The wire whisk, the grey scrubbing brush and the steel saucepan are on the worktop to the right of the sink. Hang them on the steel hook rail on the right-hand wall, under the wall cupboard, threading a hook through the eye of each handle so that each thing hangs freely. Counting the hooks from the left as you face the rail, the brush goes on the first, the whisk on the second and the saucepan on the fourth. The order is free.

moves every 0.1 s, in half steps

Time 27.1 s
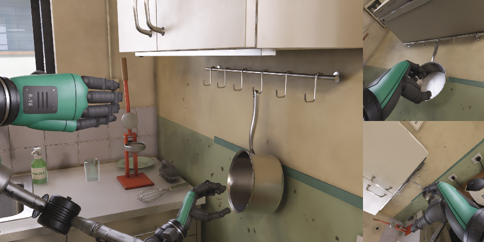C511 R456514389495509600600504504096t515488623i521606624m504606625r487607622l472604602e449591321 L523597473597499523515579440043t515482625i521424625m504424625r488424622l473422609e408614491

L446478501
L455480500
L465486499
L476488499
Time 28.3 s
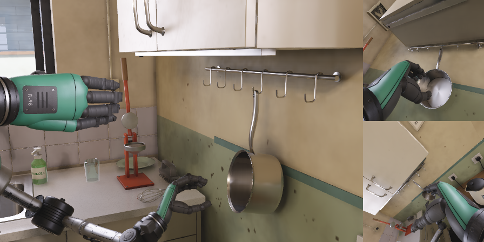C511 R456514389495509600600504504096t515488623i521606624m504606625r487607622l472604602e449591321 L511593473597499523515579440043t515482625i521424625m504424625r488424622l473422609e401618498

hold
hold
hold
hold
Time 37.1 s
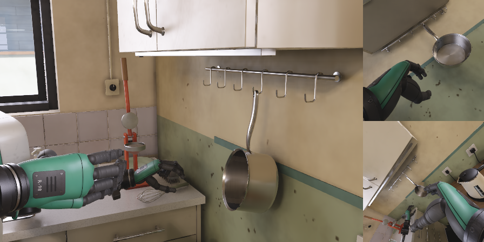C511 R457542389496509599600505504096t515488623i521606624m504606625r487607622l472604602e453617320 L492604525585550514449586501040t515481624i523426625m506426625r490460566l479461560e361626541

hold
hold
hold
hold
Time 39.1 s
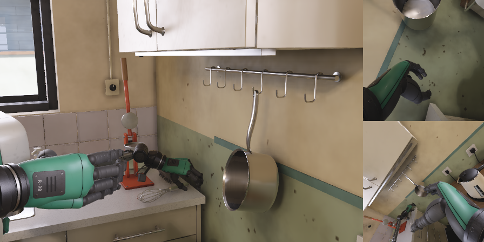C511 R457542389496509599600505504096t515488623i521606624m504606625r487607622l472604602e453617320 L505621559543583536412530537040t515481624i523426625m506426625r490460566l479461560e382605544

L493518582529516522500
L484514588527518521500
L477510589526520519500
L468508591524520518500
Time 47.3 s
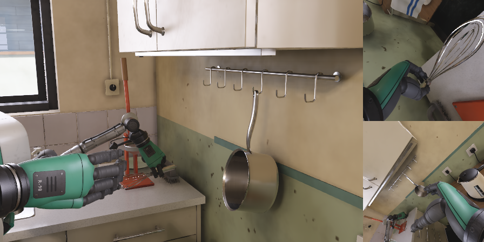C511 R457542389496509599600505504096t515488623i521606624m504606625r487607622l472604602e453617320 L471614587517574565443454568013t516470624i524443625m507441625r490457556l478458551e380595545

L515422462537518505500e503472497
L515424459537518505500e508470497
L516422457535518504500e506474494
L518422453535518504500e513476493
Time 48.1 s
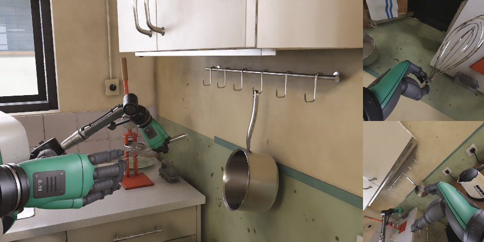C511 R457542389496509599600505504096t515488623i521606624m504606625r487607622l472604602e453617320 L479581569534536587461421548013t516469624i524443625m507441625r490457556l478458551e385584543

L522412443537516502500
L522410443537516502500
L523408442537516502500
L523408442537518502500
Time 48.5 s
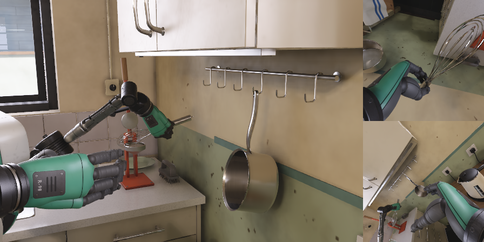C511 R457542389496509599600505504096t515488623i521606624m504606625r487607622l472604602e453617320 L484562558543514589467411530013t516469624i524443625m507441625r490457556l478458551e391578539

L523408442537516502500e525456471
L523408444537516502500e522452469
L522406446538516504500
L520406450538514504500
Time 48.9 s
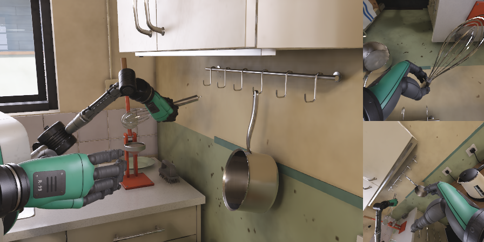C511 R457542389496509599600505504096t515488623i521606624m504606625r487607622l472604602e453617319 L489543547553493584472405510013t516469624i524443625m507441625r490457556l478458551e396568532

L519418457535512504500
L519430469531512502500
L518448481525510502500
L520464491521508504500
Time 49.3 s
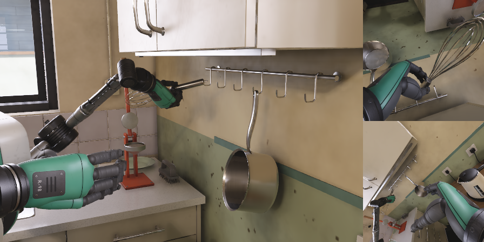C511 R457542389496509599600505504096t515488623i521606624m504606625r487607622l472604602e453617320 L494529541559478577474404492013t516469624i524443625m507441625r490457556l478458551e399562527

L520478500517504503500
L518490504513504501500
L513498504
hold
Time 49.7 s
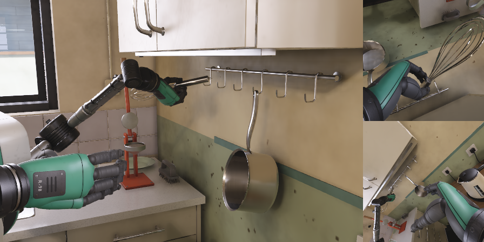C511 R457542389496509599600505504096t515488623i521606624m504606625r487607622l472604602e453617320 L497527541561473574475404486013t516469624i524443625m507441625r490457556l478458551e401562525

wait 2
L501498501
L504500504
L507500507
L509502508
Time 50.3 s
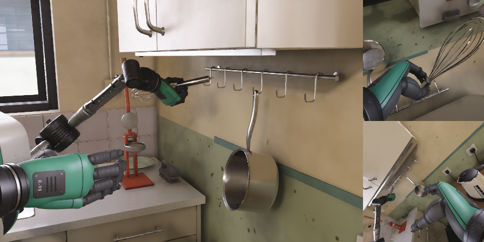C511 R457542389496509599600505504096t515488623i521606624m504606625r487607622l472604602e453617320 L498527542561473574475404486013t516469624i524443625m507441625r490457556l478458551e401562525

L510500507
L510502507
L511500508
L510500510
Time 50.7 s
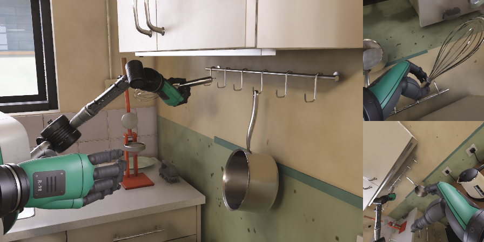C511 R457542389496509599600505504096t515488623i521606624m504606625r487607622l472604602e453617320 L500528544561473574475404486013t516469624i524443625m507441625r490457556l478458551e403562524

L507500507
L506500506
L506500503
Lt504471488i497513495
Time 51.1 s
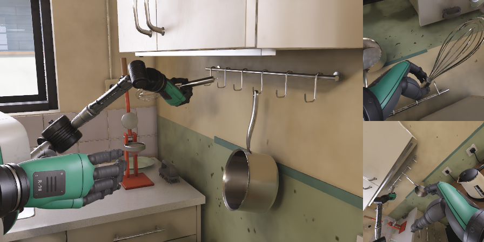C511 R457542389496509599600505504096t515488623i521606624m504606625r487607622l472604602e453617320 L502528545561473574475404486013t516469624i524443625m507441625r490457556l478458551e403562523

L501500501
hold
hold
hold
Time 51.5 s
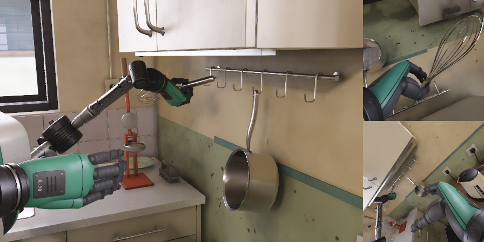C511 R457542389496509599600505504096t515488623i521606624m504606625r487607622l472604602e453617320 L502528545561473574475404486013t517469624i524442626m507441625r490457556l478458551e404562523

hold
hold
L500502497
L500504497
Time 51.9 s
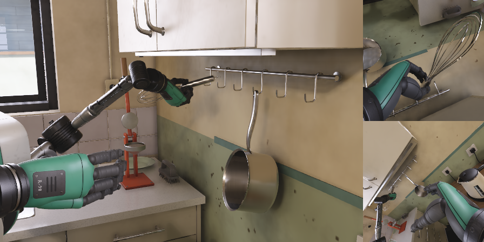C511 R457542389496509599600505504096t515488623i521606624m504606625r487607622l472604602e453617320 L502528545561473574475404486013t517469624i524442626m507441625r490457556l478458551e404562523

L501508496
L503508497t501472488i497514494
L501510499
L500510500
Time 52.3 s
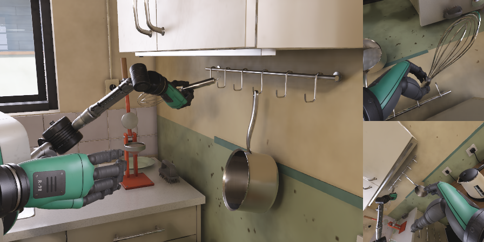C511 R457542389496509599600505504096t515488623i521606624m504606625r487607622l472604602e453617320 L502530544561473574475404486013t517468624i524442626m507440625r490457556l478458551e404563524

L500510500
L500508500
L499508499
L499508499
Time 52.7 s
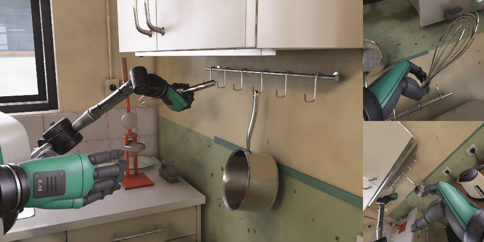C511 R457542389496509599600505504096t515488623i521606624m504606625r487607622l472604602e453617320 L503532544561473574475404486012t517468624i524442626m507440625r490457556l478458551e403564525

L499508501
L497506503
L497496500
hold
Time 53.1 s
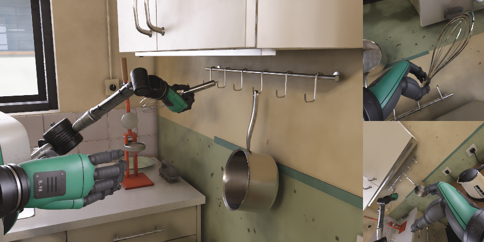C511 R457542389496509599600505504096t515488623i521606624m504606625r487607622l472604602e453617319 L503533544561473574474404486012t517468624i524441626m507440625r490457556l478458551e403565525

Lt500473489i497515494m499513494
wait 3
L499500501
L499502501
L500506500
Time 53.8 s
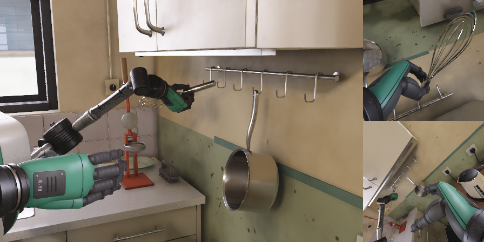C511 R457542389496509599600505504096t515488623i521606624m504606625r487607622l472604602e453617320 L503533544561473574475404486012t516468624i524441626m507440625r490457556l478458551e403565525

L500508500
L500508500
L500506500
L500506500
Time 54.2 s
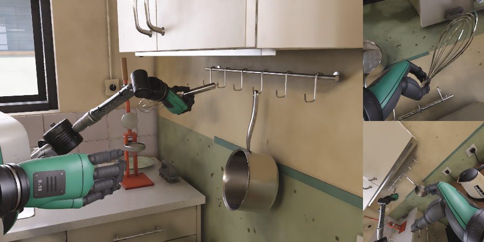C511 R457542389496509599600505504096t515488623i521606624m504606625r487607622l472604602e453617320 L503535544561473574475404486012t516468624i524441626m507440625r490457556l478458551e403565526

hold
hold
hold
L501502499496500496500
L503506497490500490500
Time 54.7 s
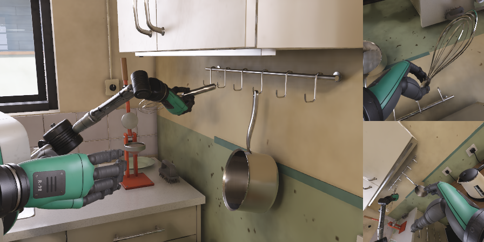C511 R457542389496509599600505504096t515488623i521606624m504606625r487607622l472604602e453617320 L503535544561473574474404487012t516468624i524441626m507440625r490457556l478458551e403566526

L507514496484502485500
L508516494481504479500
L511522494478504476500
L513520496477506472500t499474490m499514494
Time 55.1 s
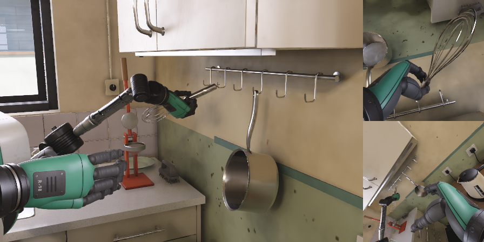C511 R457542389496509599600505504096t515488623i521606624m504606625r487607622l472604602e453617320 L505539543559474576461408499012t516468624i524441626m507440625r490457556l478458551e403569528

L517524494477508472500
L517522494478508471500
L520522494478508471500
L523520494480508469500
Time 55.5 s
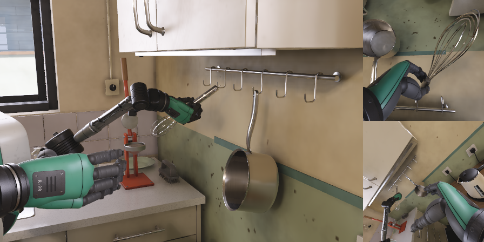C511 R457542389496509599600505504096t515488623i521606624m504606625r487607622l472604602e453617320 L508544542558475577444418515013t516468624i524442626m507440626r490457556l478458551e402575531

L525520494483506469500
L530520492485504466500
L532518492487502465500
L534516494490500465500
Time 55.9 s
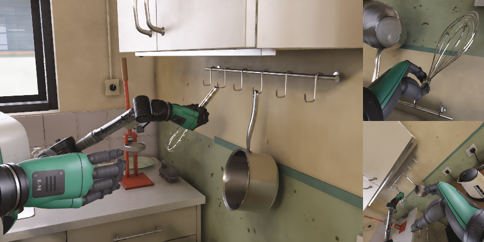C511 R456542389496509599600505504096t515488623i521606624m504606625r487607622l472604602e453617320 L513548541554471579428436526013t517468624i524442626m507441625r490457556l478458551e402582533

L534512494491500463500
L535510492492500462500
L537506491492500462500e521524490
L539506491494500463500t499473489i498514495
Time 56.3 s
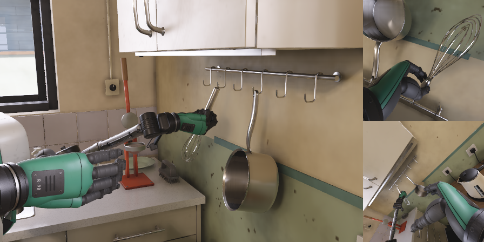C511 R456542389496510599600504504096t515488623i521606624m504606625r487607622l472604602e453617319 L518551541545464582414458529013t516469624i524442625m507441625r490457556l478458551e405588533

L539502491495500468500
L541502492495500470500t503470489i497512495m498512494
L541502492497502477500
L533506498497500483500t503480492i498506497m499512494
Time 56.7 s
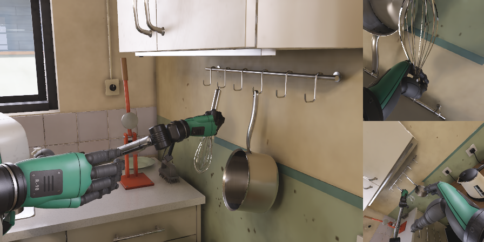C511 R457542389496509599600505504096t515488623i521606624m504606625r487607622l472604602e452617319 L525552539537458583407477530000t515457621i522450623m505450621r490457556l478458551e410593529

Lt503484493i498509497m500506498
L496498501t500508504i502495503m501495504r500503510l501503509
L492496503t500503504i502499503m500499504
L496500501500500500500t500501502i501500501
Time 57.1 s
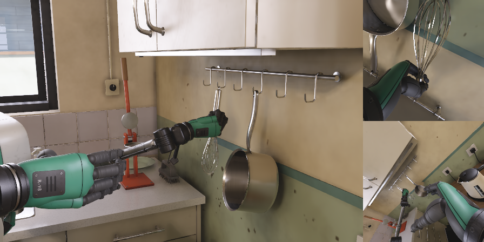C511 R456542389496509599600505504096t515488623i521606624m504606625r487607622l472604602e453617319 L526552539535457583406481529000t515461624i524447626m506448625r490460564l479461558e412594528

L501500499t500496501
L503500497t501491497i498507497m500503498r500499500l500499499
Lt502481492i499506497m499506495r500500497l501500498
Lt504474487i498508495m499510493l501500497
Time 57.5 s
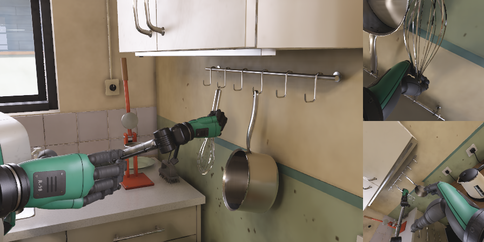C511 R457542389496509599600505504096t515488623i521606624m504606625r487607622l472604602e453617319 L526552539535457583406481530000t514459624i523452625m506451624r490460565l479461559e412594528

Lt502484493i499503499m500505497r500500499l501500499
Lt500499500i499501499m500500501r500500502l500500501
Lt499505502i499501500m500499501r500500502
Lt499505502i499500500m500498501
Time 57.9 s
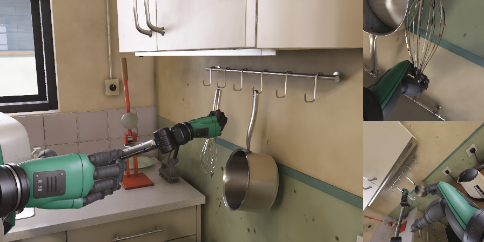C511 R457542389496509599600505504096t515488623i521606624m504606625r487607622l472604602e453617319 L526552539535457583406481530000t515459624i523450625m506450625r490460565l479461558e412594528

Lt500504500i500499500m500497500l500500501
Lt500503500i500498500m500497500
Lt501507499i500489500m500493500
Lt501511500i501483501m500488501r500500501
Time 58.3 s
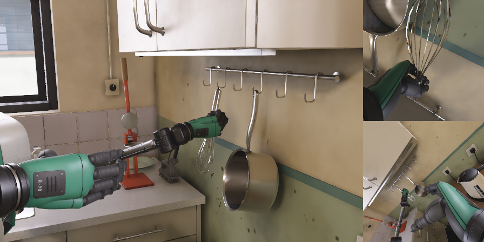C511 R457542389496509599600505504096t515488623i521606624m504606625r487607622l472604602e453617319 L526552539535457583406481530003t514465624i523449626m506446625r490460565l478461559e412594528

Lt500514500i501482500m500484501
Lt500516500i500484500m500482500
Lt500513500i500485500m500485500
hold
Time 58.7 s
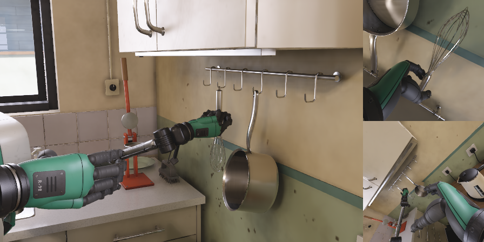C511 R457542389496509599600505504096t515488623i521606624m504606625r487607622l472604602e453617319 L526552539535457583406481530043t515483624i523426626m506424625r490460566l478461559e412594528

Lt500503500
hold
hold
hold
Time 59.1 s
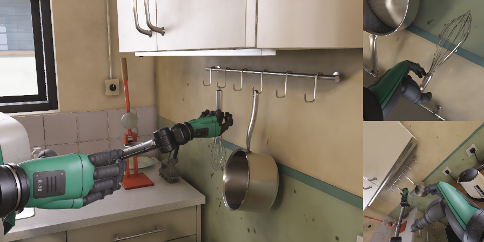C511 R457542389496509599600505504096t515488623i521606624m504606625r487607622l472604602e453617319 L526552539535457583406481530050t515486624i523421626m506421625r490460566l478461559e412594528

L497500497
L493504490
L486510480
L477516469
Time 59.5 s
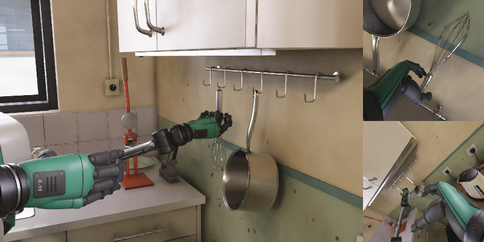C511 R457542389496509599600505504096t515488623i521606624m504606625r487607622l472604602e453617319 L525553537535457583406481530050t515486624i523421626m506421625r490460566l478461559e411594529

L471518464
L470518459
L471516464
L478514471
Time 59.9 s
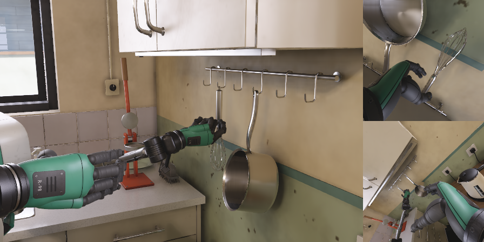C511 R457542389496509599600505504096t515488623i521606624m504606625r487607622l472604602e453617319 L519557530535457583406481530050t515486624i523421626m506421625r490460566l478461559e409597531

L484510479
hold
hold
hold
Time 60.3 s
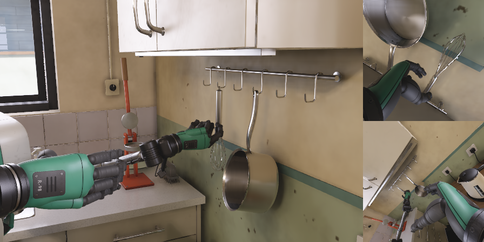C511 R457542389496509599600505504096t515488623i521606624m504606625r487607622l472604602e453617319 L517558527535457583406481530050t515486624i523421626m506421625r490460566l478461559e408598531

L484506499497498494500t500496500i500503500m500504500
L470514502491498489500t501493499i500504499m500503499
L462526516487498482500t500497500i500503500m500502500
L462532536483496478500t500495500i500503500m500502500
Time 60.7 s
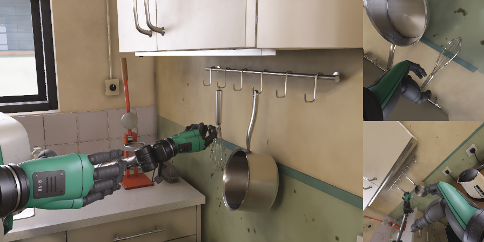C511 R457542389496509599600505504096t515488623i521606624m504606625r487607622l472604602e453617319 L511562529531460586405491530042t515481624i523425626m506424625r490460566l478461559e406601533

L464540554480496475500t500490499i500505499m500505499r500499498l501499498e461534523
L464542566478498471500t500501500i500499500m500501500r500499500l501500500e458532523
L464544574477498469500r500500501e454534522
L466546578477498469500l500500501e458534518
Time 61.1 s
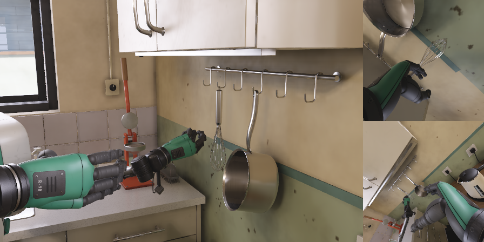C511 R457542389496509599600505504096t515488623i521606624m504606625r487607622l472604602e453617319 L504571542522469592405515528040t515480624i523425626m506425625r490460566l479461559e398608538

L467544580477500469500e455530518
L467544583477500469500
L466544584475502468500t500501500
L466544587475502468500
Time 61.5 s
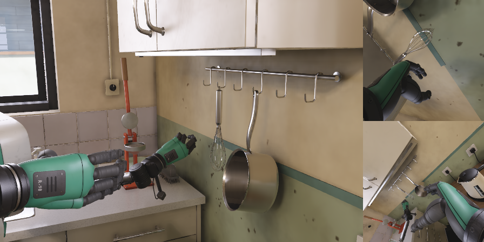C511 R457542389496509599600505504096t515488623i521606624m504606625r487607622l472604602e453617319 L497580559518480596411539524042t515481624i523424626m506425625r490460566l479461560e388614541

L465546588475502471500
L465546588475502471500e455512509
L465546585475504471500
L465546585475504471500
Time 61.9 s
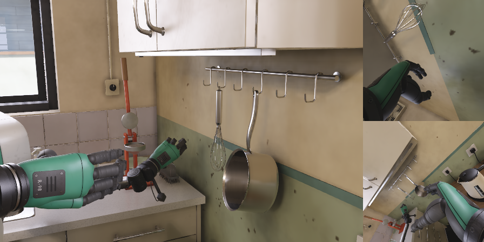C511 R457542389496509599600505504096t515488623i521606624m504606625r487607622l472604602e453617319 L490590577518493598422559518042t515482624i523424626m506425625r490460566l479461560e379617543

L465550585473504471500
L466550587473504471500
L470552585471504472500
L472552584471504475500e482504502
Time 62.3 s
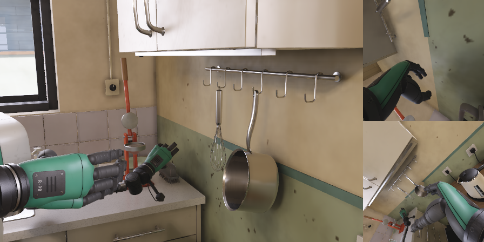C511 R457542389496509599600505504096t515488623i521606624m504606625r487607622l472604602e453617319 L484601594521509597435576507042t515482624i523424626m506425625r490460566l479461560e373620543

L476554582470502476500e487502502
L480552581469502478500
L487554574469502481500
L493548565471500483500
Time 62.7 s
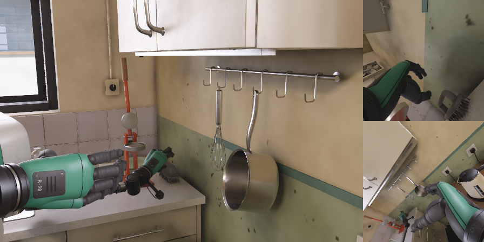C511 R457542389496509599600505504096t515488623i521606624m504606625r487607622l472604602e453617319 L481612609525526593447584491042t515482624i523424626m506425625r490460566l479461560e371621543

L498540554477500489500
L502530544480500492500
L505520532486498495500
L505514524490498496500
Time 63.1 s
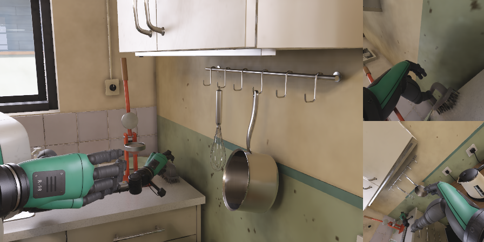C511 R457542389496509599600505504096t515488623i521606624m504606625r487607622l472604602e453617319 L481619618525536590451585480042t515482624i523424626m506425625r490460566l479461560e375623542

L504506513
L501502504497500500500
hold
hold
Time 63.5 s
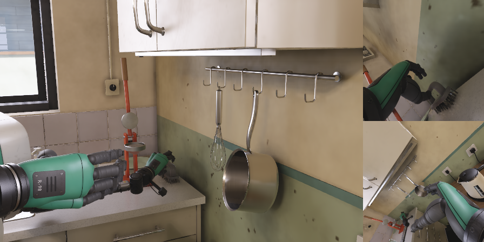C511 R457542389496509599600505504096t515488623i521606624m504606625r487607622l472604602e453617319 L481619619526538589452585478042t515482624i523424626m506425625r490460566l479461560e377623542

hold
L503504514
L506512531500502500500
L511518544
L511518547500502500500
